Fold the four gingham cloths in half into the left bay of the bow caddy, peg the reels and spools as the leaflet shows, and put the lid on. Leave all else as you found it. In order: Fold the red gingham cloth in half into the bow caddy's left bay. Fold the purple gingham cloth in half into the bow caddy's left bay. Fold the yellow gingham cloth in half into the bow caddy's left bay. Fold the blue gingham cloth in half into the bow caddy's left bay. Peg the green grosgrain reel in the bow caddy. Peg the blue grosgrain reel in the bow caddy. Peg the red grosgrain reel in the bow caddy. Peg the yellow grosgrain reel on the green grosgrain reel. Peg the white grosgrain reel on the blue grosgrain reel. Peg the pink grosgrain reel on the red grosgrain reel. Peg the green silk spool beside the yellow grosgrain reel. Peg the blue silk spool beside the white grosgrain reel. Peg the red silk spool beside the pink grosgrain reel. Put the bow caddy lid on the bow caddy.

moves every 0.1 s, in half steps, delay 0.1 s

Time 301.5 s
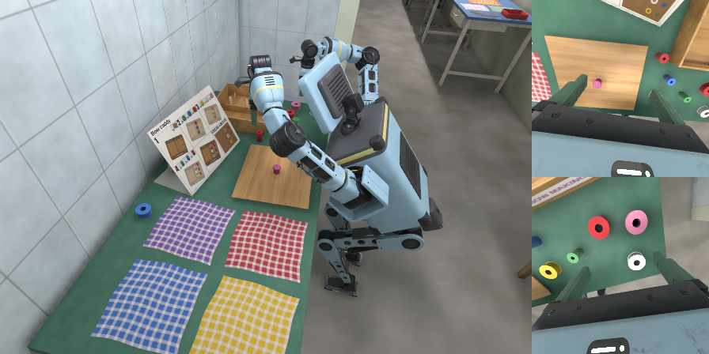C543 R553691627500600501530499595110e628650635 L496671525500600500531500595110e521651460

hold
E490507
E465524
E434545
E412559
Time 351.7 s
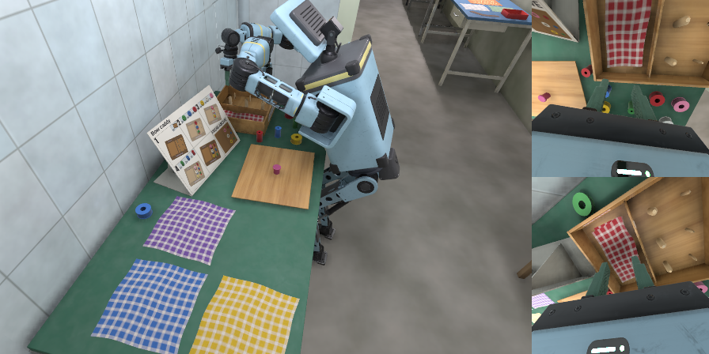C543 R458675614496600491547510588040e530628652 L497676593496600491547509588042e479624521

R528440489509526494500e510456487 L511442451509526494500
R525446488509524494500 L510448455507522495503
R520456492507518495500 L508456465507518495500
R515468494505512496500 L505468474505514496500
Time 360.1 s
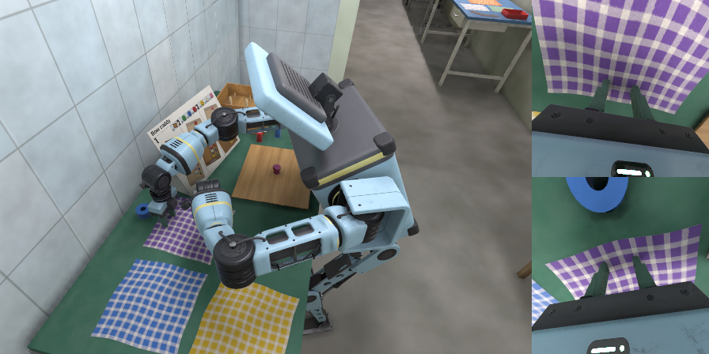C543 R415726431499600501528500596040e465656487 L459727419500600500528500596037e487657348

L498506498500500500503
R498506498498500500493 L500506498500500500497
hold
hold
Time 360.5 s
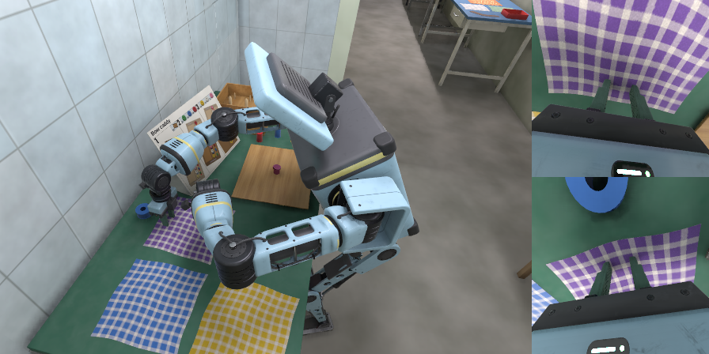C543 R415726431500600500528500596033e465656487 L459727419500600501528499596034e487657347

R500506498500500500503
R500506498500500500496 L498506498498500500493
hold
hold
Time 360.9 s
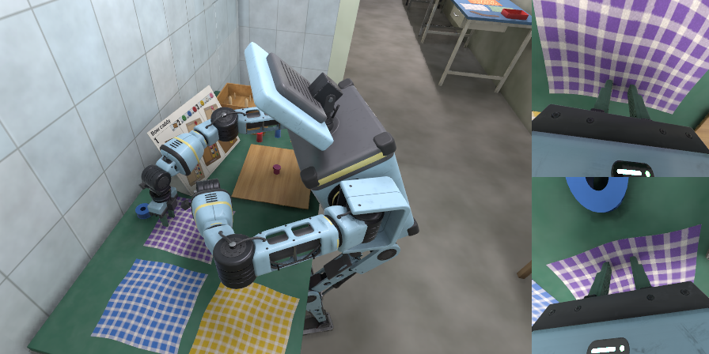C543 R415726431500600501528499596029e465656487 L459727419500600500528500596028e487657348

hold
R500506500498500500494 L498506498500500500496
hold
R498506498
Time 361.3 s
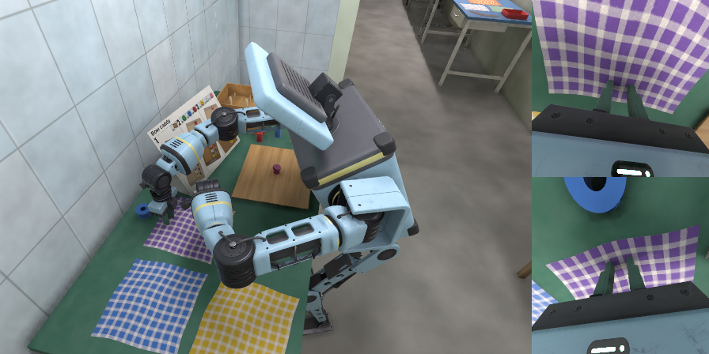C543 R415726431500600500528500596023e465656487 L459727419500600501528499596024e487657348

hold
R498506498500498500495 L499506496498500500493
hold
hold
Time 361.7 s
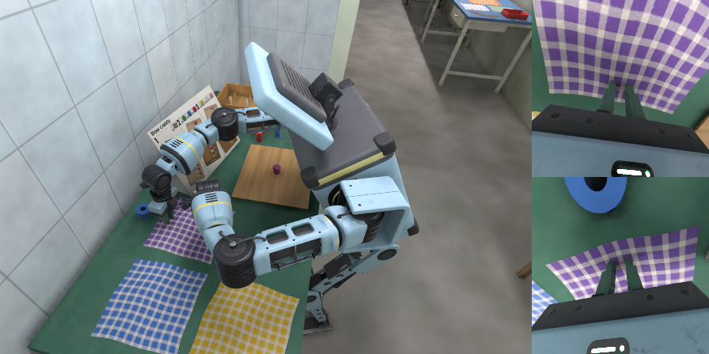C543 R415726431500600501527499596019e465656487 L459727419500600500528500596018e487657348

hold
R500506498498500500494 L498506498500500500496
hold
hold
hold
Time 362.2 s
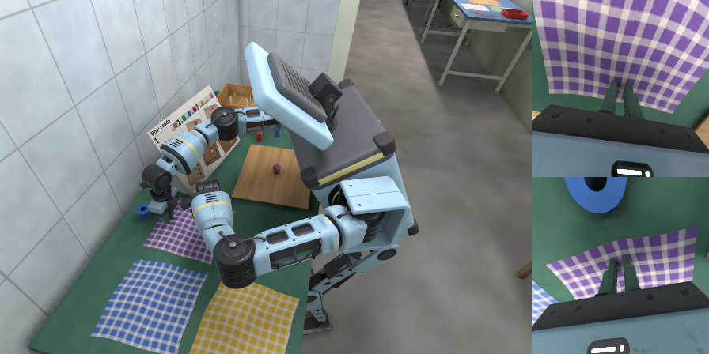C543 R415726431499600500528500596013e465656487 L459727419500600501528499596014e487657348

R500506498500500498496 L500506498498500500495
hold
hold
hold
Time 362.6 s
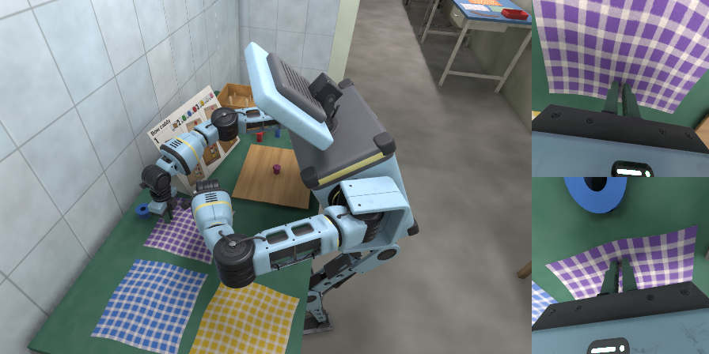C543 R415726431500600501528499596008e465656487 L459727419500600500528500596009e487657348

R500506498498500500497 L499506496500500500497
hold
R498506498500500500507 L498506498498500500505
hold
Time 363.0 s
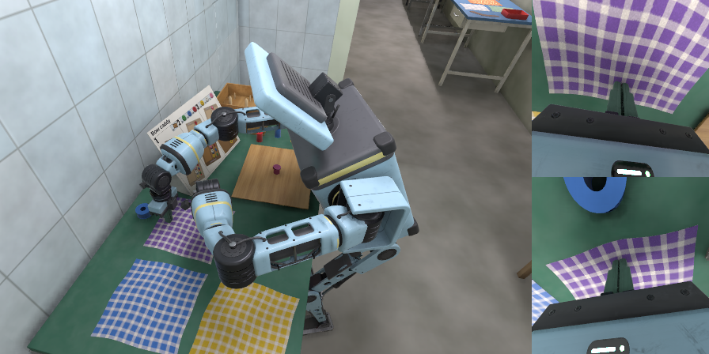C543 R415726431500600500528500596005e465656487 L459727419500600500528500596004e487657348

R500506500 L500506498
R500506500500498500497
hold
R500506500498500498507
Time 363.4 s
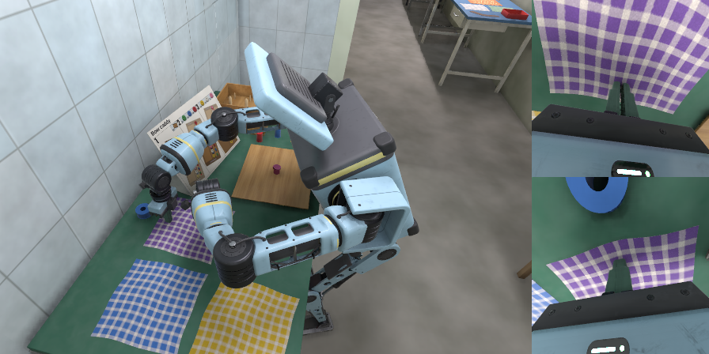C543 R415726431499600500527500596000e465656487 L459727419500600500528500596004e487657348

hold
L500506498500500500500
hold
R500506500500500500495 L500506498500500500495
hold
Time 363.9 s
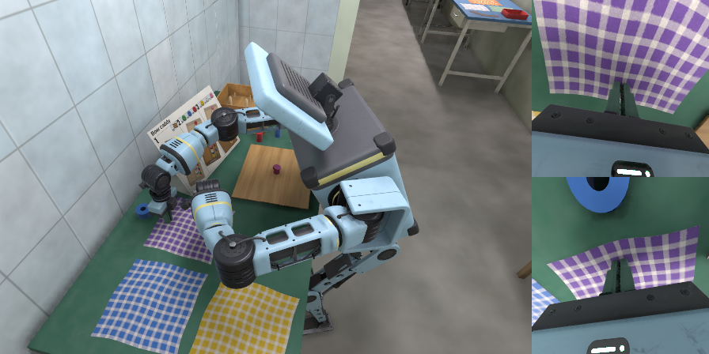C543 R415726431500600500527500596000e465656487 L459727419500600500528500596000e487657348

R500506500
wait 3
R500498500 L500498498
R500492500500500500511 L500492498498500500511
R500486500 L498486500
R500486500500500500538 L500486502500500500536
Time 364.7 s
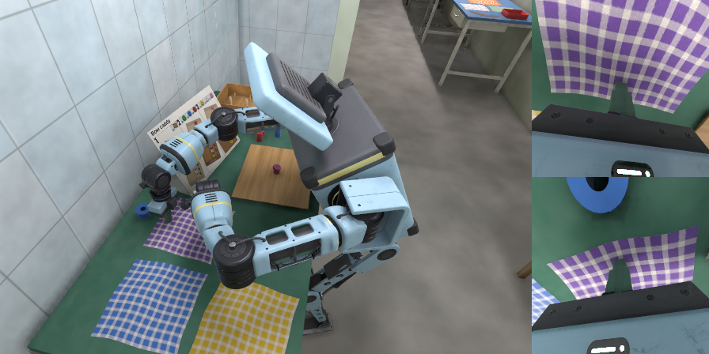C543 R415725431500600500527500596006e465655488 L459726419500600500528500596009e487656348

R500492500 L500492500
hold
L500500500
R500500500500500500528 L500500500500500500528
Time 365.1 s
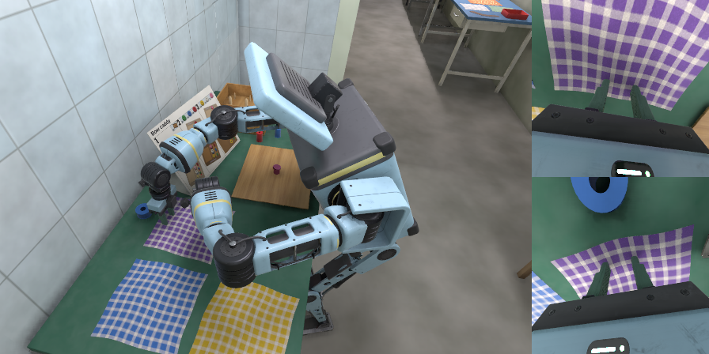C543 R415723431500600500527500596038e465654488 L459725419500600500528500596038e487656347

hold
hold
hold
hold
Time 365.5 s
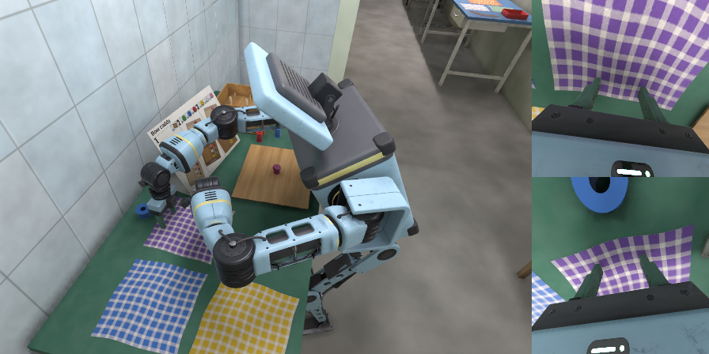C543 R415723431500600500527500596066e465654488 L459725419500600500528500596066e487656347

R500502500 L500502500
hold
R500506500 L500506500
R500510500 L502510500
R500512500 L502512500
R500510500 L500510500
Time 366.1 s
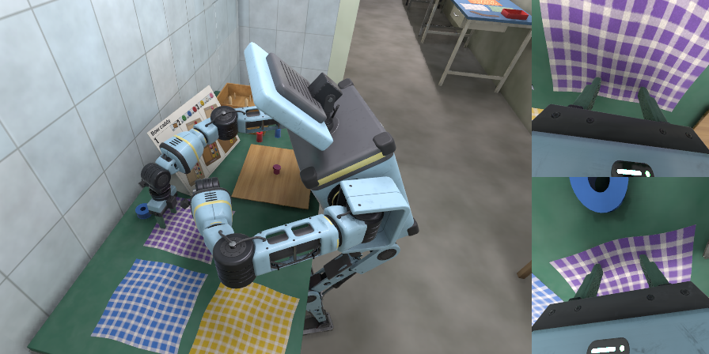C543 R415725431500600500527500596066e465655487 L459726419500600500528500596066e487657347

R500510500 L500510500
R500508500 L500508500
R500508500 L500508500
hold
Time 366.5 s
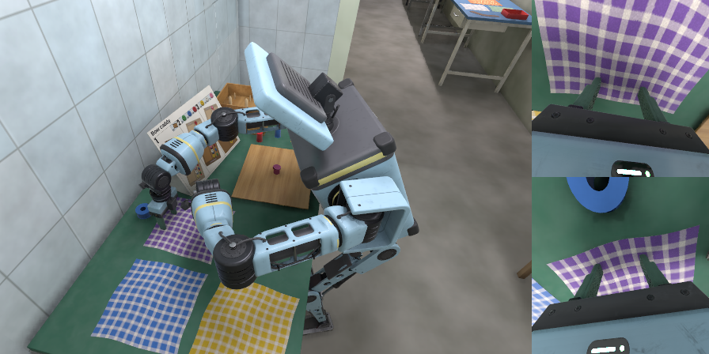C543 R415726430499600500528500596066e465656487 L459727419500600500528500596066e487658347

hold
R500508500500500498495 L500508500498500500495
hold
R500508500498500500500
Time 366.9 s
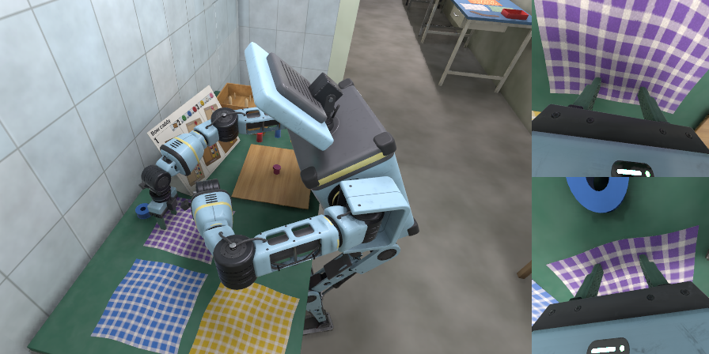C543 R415726431500600501528499596062e466656486 L459727419500600500528500596061e487658348

hold
hold
R500508500498500500497 L498508498498500500497
hold
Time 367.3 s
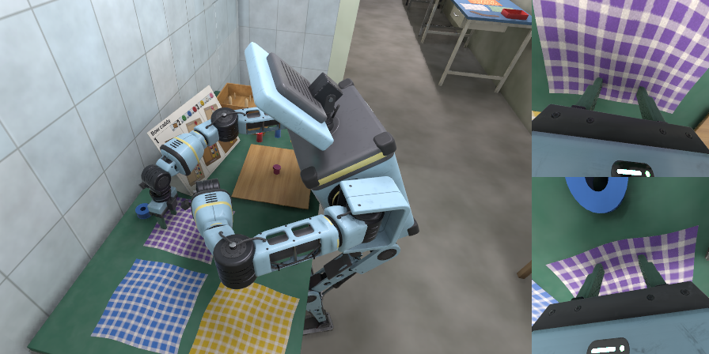C543 R415726431500600501528499596059e465656487 L459727419500600501528499596058e487658348

hold
R501508496498500500497 L499508496498500502497
L499508496498500502496
R501508496498500500495 L499508496498500500495
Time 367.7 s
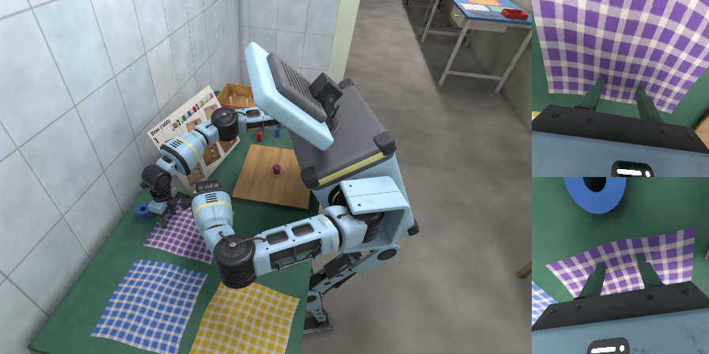C543 R415726431500600501528499596056e465656487 L459727419500600500528500596055e487658348

hold
R499508496498498500497 L499508496498498500497
hold
hold
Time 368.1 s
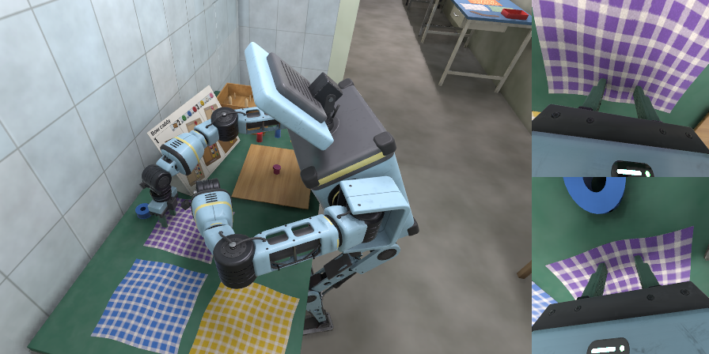C543 R415726431499600501527499596049e465656487 L459727419500600501527499596049e487658348

R501508496498500498496 L499508494498500502496
hold
R501508496498500500500 L499508494498500500500
R501508496498500500496 L499508496498500500496
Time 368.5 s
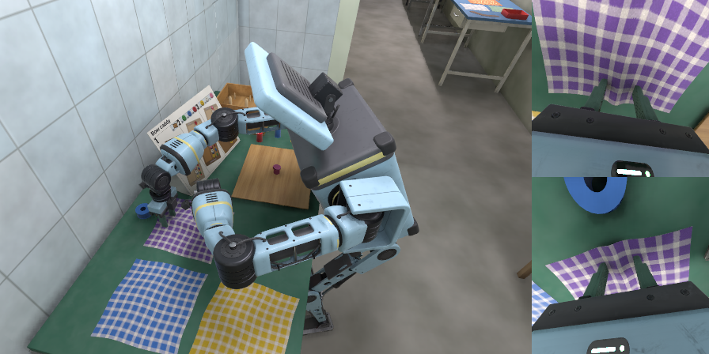C543 R415726431500600501528499596046e465656487 L459727419500600501527499596045e487658348

hold
R501508496498500500496 L499508496498500500496
hold
hold
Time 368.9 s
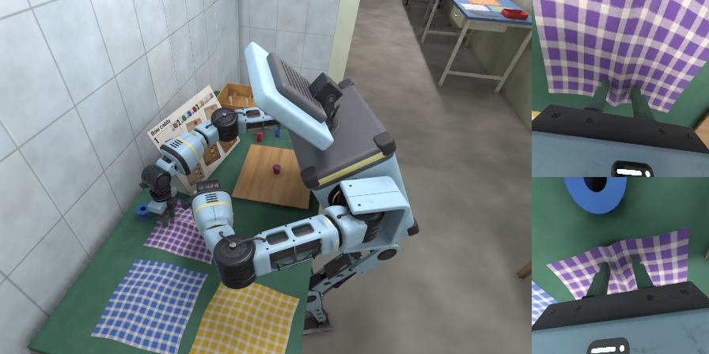C543 R415726431500600501528500596039e465656487 L459727419500600501527499596039e487658348

R501508496498498500497 L499508494498500500496
hold
L499508496
hold
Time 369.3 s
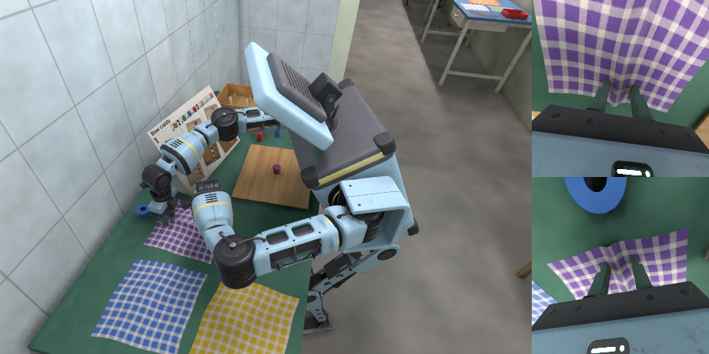C543 R415726431499600501527500596036e465656487 L459727419500600501527499596035e487658348

R501508496498500498495 L499508496498500500497
hold
hold
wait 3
R501508496498500500497 L499508496498500500495
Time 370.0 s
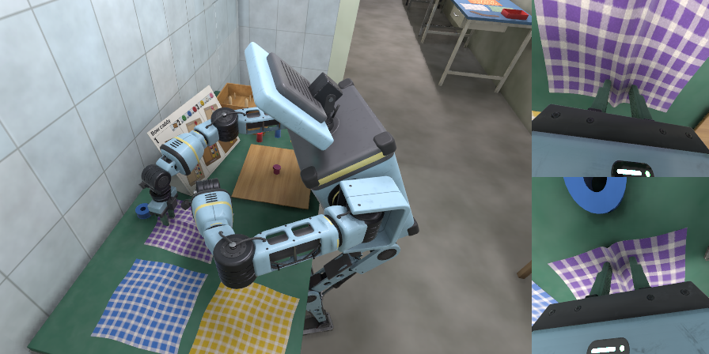C543 R415726431500600501528499596032e465656487 L459727419500600500527499596033e487658348

hold
hold
hold
R501508496498500500494 L499508494498500502495
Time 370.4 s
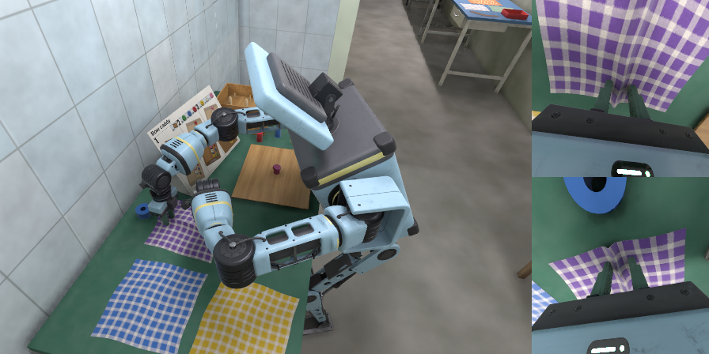C543 R415726431500600500528500596029e465656487 L459727419500600500527500596028e487658348

hold
hold
hold
R501508496500500500497 L499508496498500500497
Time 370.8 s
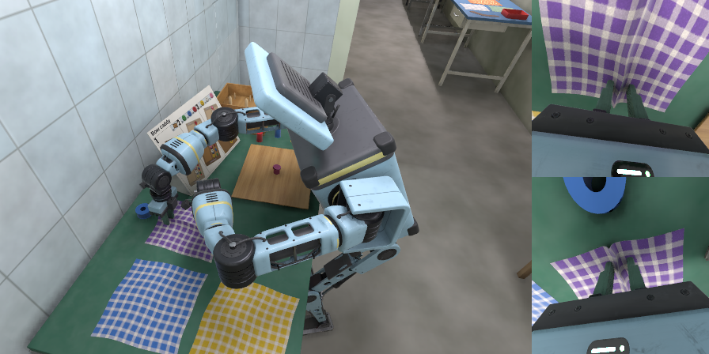C543 R415726431500600500528500596024e465656487 L459727419500600500527500596024e487658348

hold
R501508496498498498500
hold
R501508496498500500496 L499508494498500500495
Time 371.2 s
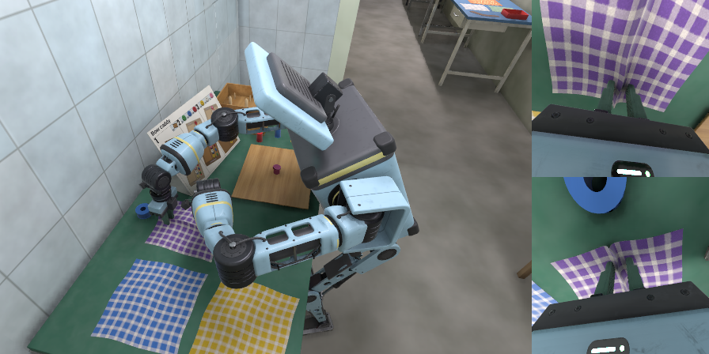C543 R415726431500600501527499596021e465656487 L459727419500600500527500596021e487658348

hold
hold
hold
R500508498498500498495 L499508496500500500496
hold
